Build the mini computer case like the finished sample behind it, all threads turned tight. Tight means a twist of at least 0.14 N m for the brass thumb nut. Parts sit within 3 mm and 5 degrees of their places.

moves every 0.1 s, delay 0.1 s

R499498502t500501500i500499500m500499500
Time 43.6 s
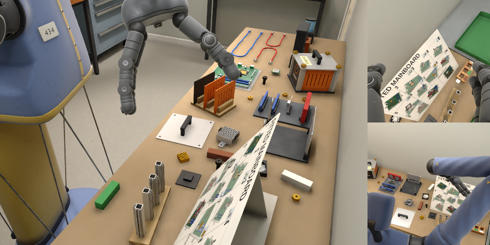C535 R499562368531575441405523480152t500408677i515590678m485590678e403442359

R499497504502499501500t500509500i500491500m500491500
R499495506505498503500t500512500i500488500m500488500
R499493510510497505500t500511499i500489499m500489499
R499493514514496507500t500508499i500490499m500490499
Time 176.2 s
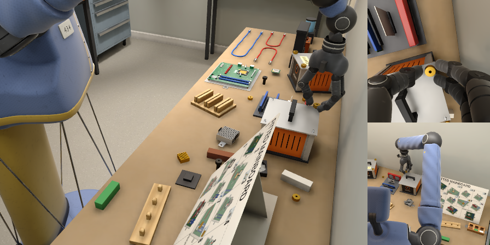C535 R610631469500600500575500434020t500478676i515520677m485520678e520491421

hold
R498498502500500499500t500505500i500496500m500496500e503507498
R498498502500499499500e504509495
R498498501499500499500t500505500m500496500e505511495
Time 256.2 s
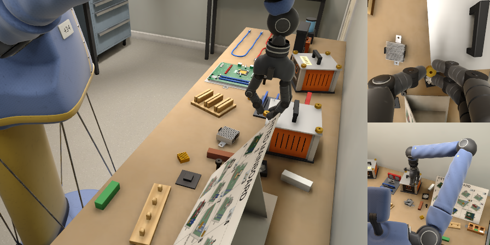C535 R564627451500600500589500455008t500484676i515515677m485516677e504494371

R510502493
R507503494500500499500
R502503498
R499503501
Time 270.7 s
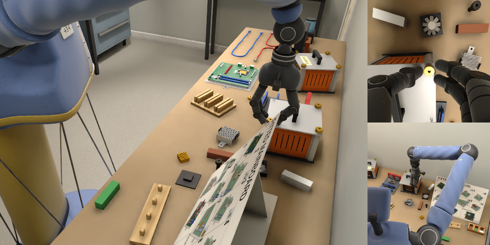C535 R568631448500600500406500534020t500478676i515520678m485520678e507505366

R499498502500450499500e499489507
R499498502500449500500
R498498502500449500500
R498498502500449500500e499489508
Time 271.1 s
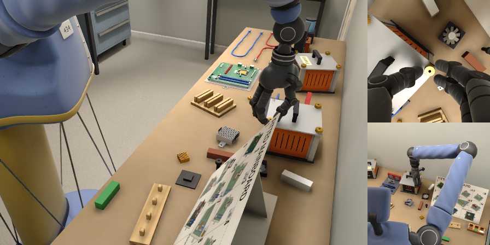C535 R568631448500600500408500461020t500478676i515520678m485520678e506501369

R498498501500450500500
R498498502500450499500
R498499501500450499500e498488508
R498499500500449500500
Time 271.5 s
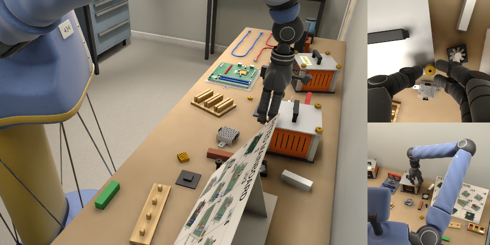C535 R567631448500600500458500409020t500478676i515520678m485520678e505495372

R498498501499449500500
R498498501500449500500e498488511
R498498500500449500500
R498498500500450500500
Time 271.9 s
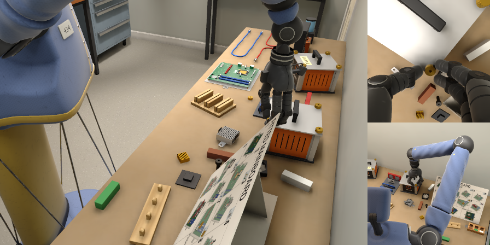C535 R567631448500600500531500405020t500478676i515520678m485520678e504489376

R498498500500450500500
R499499500500451500500e499488512
R499498501500466500500
hold
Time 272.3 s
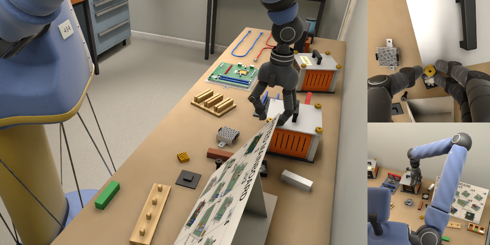C535 R567631448500600500586500448020t500478676i515520678m485520678e502483381

hold
R499499500500500499500
hold
R499499501500500500500
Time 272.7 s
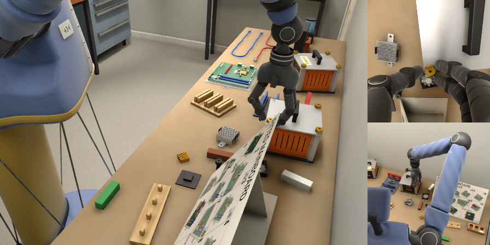C535 R566631448500600500589500454020t500478676i515520678m485520678e502482382

hold
Rt500502500i500498500m500498500
Rt500504500i500496500m500495500
R498498502500499500500i500496500e503509495
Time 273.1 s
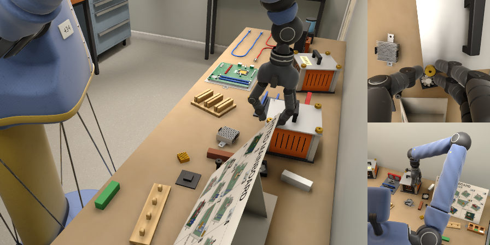C535 R567631448500600500589500453018t500479676i515519678m485520678e502482382

Rt500504500i500496500m500495500e504513492
R499499501500501500500t500501500i500499500m500499500e505514491
R499499501500506500500t500505498i500496498m500496498e506518488
R499499502500512500500t500508496i500493497m500494497e506523484
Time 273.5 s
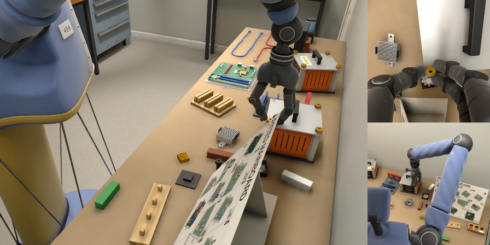C535 R566631448500600500588500453011t500483676i515517678m485516678e503485379

R499499501500525500500t500506497i500495498m500495498
R499499501499540500500t500507498i500495499m500495499
R500499502499548500500t500506498
R500499502500549500500t500508497i500494498
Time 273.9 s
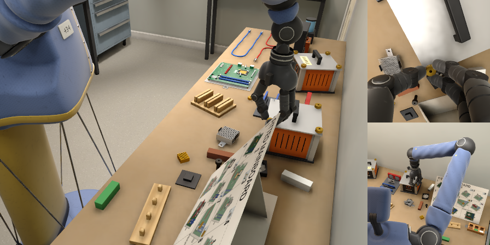C535 R567631448500600500560500420008t500484675i515515678m485514677e504492374

R500499502500549500500t500508497i500493497m500494498
R500499501500550500500t500509496i500492497e504516493
R500499501500550500500
R499499501500549500500
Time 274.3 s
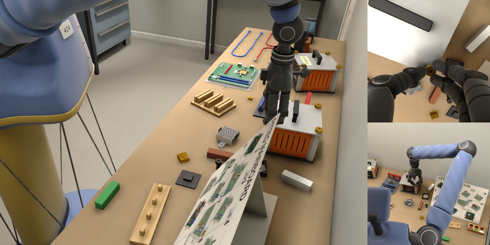C535 R567631449500600500491500400007t500485675i515515677m485513677e506499370

R499499500500550500500e503513494
R499499500500549500500
R499499501499549500500
R499499501499549500500
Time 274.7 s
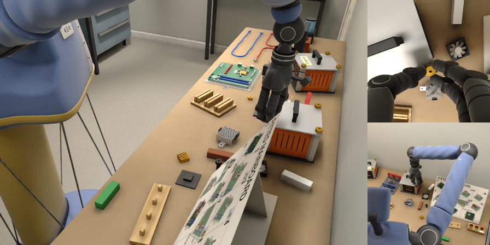C535 R568631448500600500427500431007t500484675i515514677m485513677e506504367

R499499501500548500500e502509497
R499499500500546500500e501503499
R498499500500545500500
R498499501500546500500e502511496
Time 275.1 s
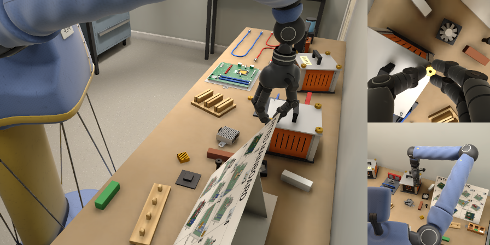C535 R568631448500600500400500494007t500484675i515514677m485513677e507507366

R498499500500548500500
R498499500500550500500
R498499501500550500500e502512496
R498499501500549500500
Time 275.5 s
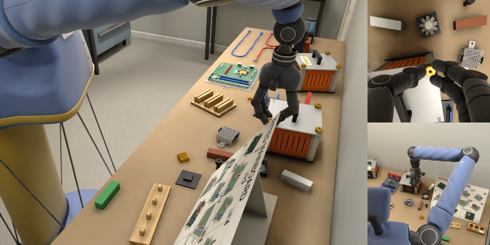C535 R568631447500600500421500561007t500484675i515514677m485513677e507512363

R498499501500549500500
R498499501500550501500e502512496
R498499501500550500500
R497499502500550500500
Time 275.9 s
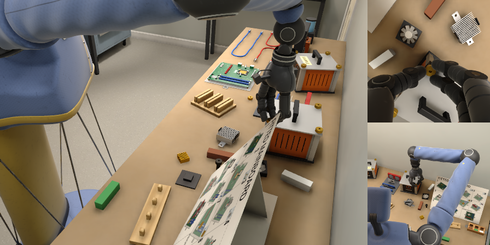C535 R568631447500600500481500598007t500484675i515514677m485513677e508516361

R497499502500550500500e501511496
R498499502500549500500
R498499502500549500500
R498499502500549500500e502511497
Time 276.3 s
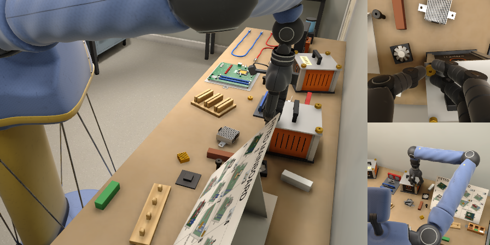C535 R567631447500600500551500586007t500484675i515514677m485513677e508520360

R498499502500550500500
R498499502500549500500e501508498
R498499502500547500500
R499499503500542500500t500507498i500496499m500496499e500493503
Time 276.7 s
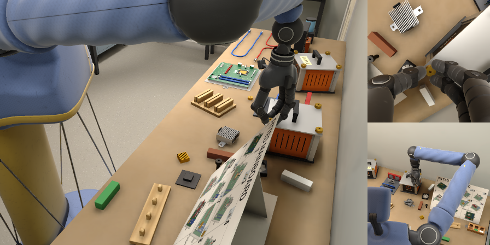C535 R567631447500600500595500531007t500484675i515514677m485513677e509523359

R499499502500526500500t500502500i500499500m500499500e498484504
R499498502500506499500t500499500i500501500m500501500e497479506
R499499501500483500500t500498500i500502500m500502500e497482505
R500498500500466500500t500497500i500503500m500503500
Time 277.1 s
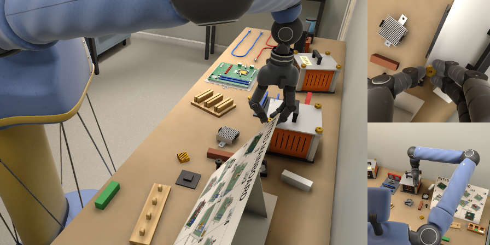C535 R567631448500600500600500505009t500483676i515515678m485514678e508518361

R500499500500457500500m500503500e499492503
R500498501500454500500
R500498501500452500500t500499499e499491504
R500498500500452500500
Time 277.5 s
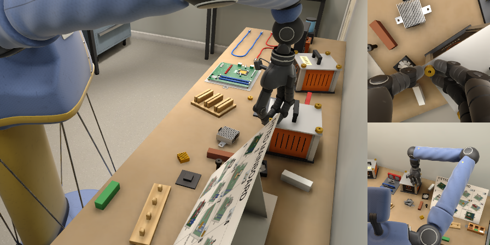C535 R567631448500600500578500563015t500480676i515518678m485517678e507512363

R500498501500451500500m500502500e499491504
R499499501500452500500
R500498501500454500500t500500501i500501500m500502500
R500498501500454500500t500499501i500502500
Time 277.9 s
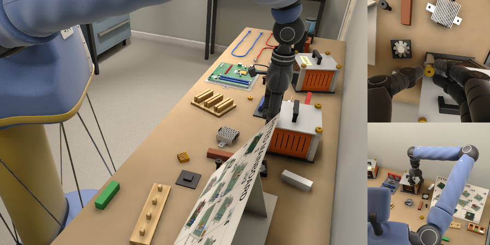C535 R567631447500600500518500598016t500480675i515518678m485518678e507508365

R500498501500454500500m500501500
R500499502500451500500m500501500
R500499502500450500500
R499498502500449499500i500501500e499490506
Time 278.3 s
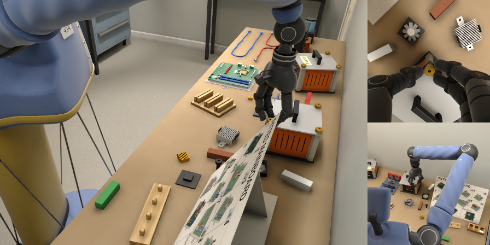C535 R568631448499600500451500587018t500479676i515520678m485520678e507505366

R499498502500450499500
R499498502500450500500t500499500e499489507
R499499502500450500500
R499498502500450500500e499489508
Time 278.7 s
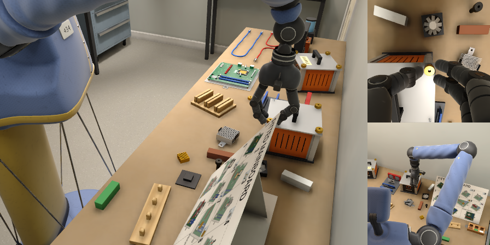C535 R568631448500600500405500530019t500479676i515520678m485520678e506500369

R498499502500450500500
R498498502500450500500e499488509
R498498502500449500500
R498498501500449500500e498487510
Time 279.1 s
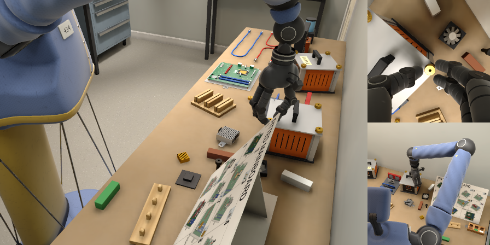C535 R568631448500600500409500459020t500478676i515520678m485520678e505495373

R499498501500449500500
R498498501500450500500
R498499501500450500500e498488510
R498499501500450500500
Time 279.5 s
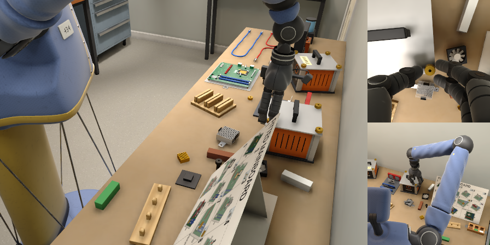C535 R567631448500600500461499408020t500478676i515521678m485520678e504489377

R498498501500449500500
R498498501500449500500e498487511
R498498501500450500500
R498499500500450500500e498487513
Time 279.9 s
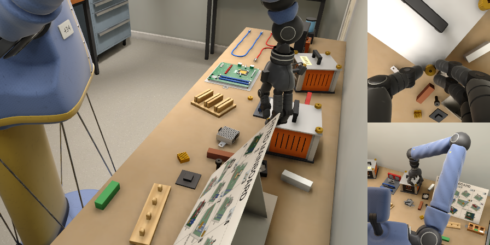C535 R567631448500600499535500406020t500478676i515521678m485520678e503482382

R499499500500451500500
R499498500500454500500e499496505
R499498500500470500500
R499499500500488500500
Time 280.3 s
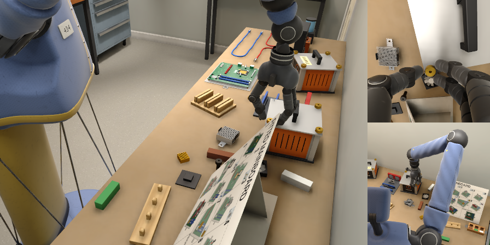C535 R567631448500600499586500449020t500478676i515521678m485520678e501477387

hold
R499498502500500500500
hold
Rt500502500i500497500m500498500
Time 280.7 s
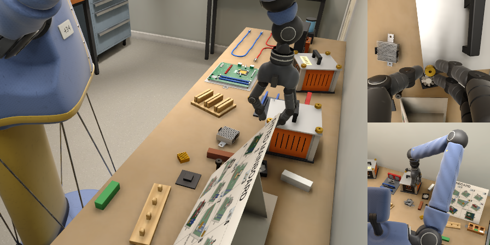C535 R567631448500600500588500453020t500478676i515521678m485520678e501477387

R498499501500499500500t500504500i500496500m500496500e502507493
R497499501501498499500i500496500e502510489
Rt500503500i500496500m500496500e502511488
R499499500500502500500t500499500i500499500m500501500e504513489
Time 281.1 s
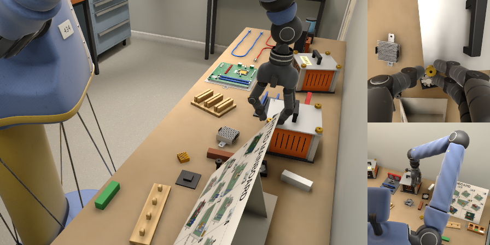C535 R566631448501600500589500455013t500482676i515517678m485517678e501478385

R499499501500507500500t500502499i500498499m500498499e506518486
R499499502500513500500t500506498i500495498m500495498e507525480
R499499501500527500500t500507498i500495498e508536473
R499499501500541501500t500504499m500496499
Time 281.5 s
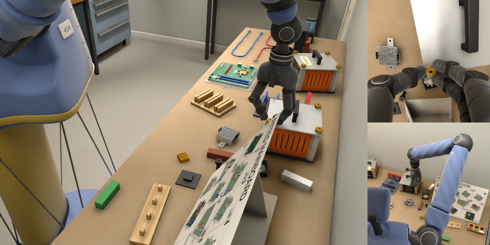C535 R566631448501600500582500442009t500484675i515515677m485516677e502485379

R499499501500548500500t500504498m500495498
R499499502500550500500t500506497i500496498
R499499502500549500500t500507497i500495498m500495498
R500499501500550501500i500494498
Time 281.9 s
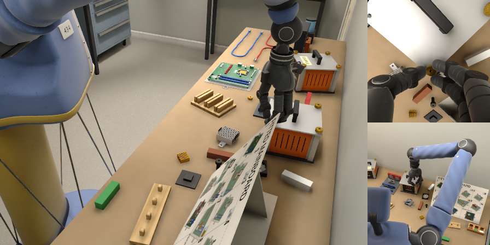C535 R567631448501600501526501403007t500485675i515515677m485514677e504495371

R500499501500550501500t500507497i500493498m500495498e505514495
R499499501500550500500
R499499501500550500500t500508497
R499499500500550500500m500496499e504515496
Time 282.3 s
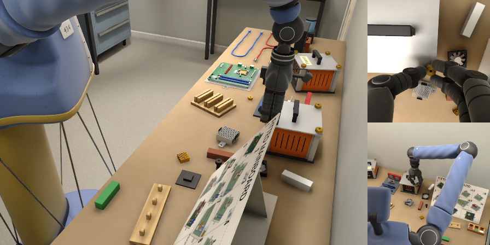C535 R567631448501600501455501411006t500485675i515514677m485513676e506501368

R499499500500549501500
R498499501500549501500
R498500501500548500500t500506498i500497499m500499500e503513496
R498500500500545500500t500501500i500499500m500501501e503508499
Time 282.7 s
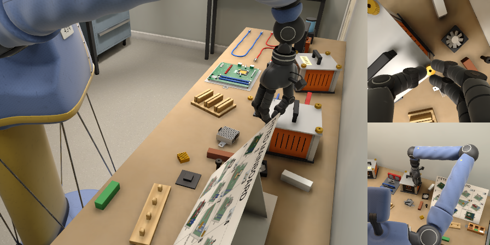C535 R568631448500600501407501463004t500485675i515513677m485511676e506506365

R498500501500545501500e502504500
R498500501500547501500
R498500500500549500500e502511497
R498500500500549500500
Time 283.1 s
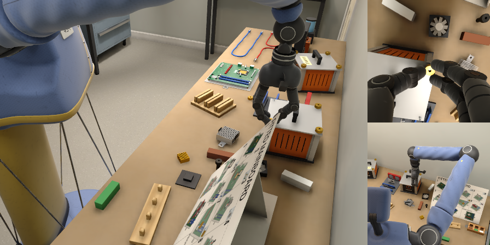C535 R568631448501600500405500530006t500484675i515513677m485512677e507508364

R498500501500550501500i500501500
R498501501500550501500t500503499i500499500e503513496
R498500501500550500500
R497500501500549500500i500499500
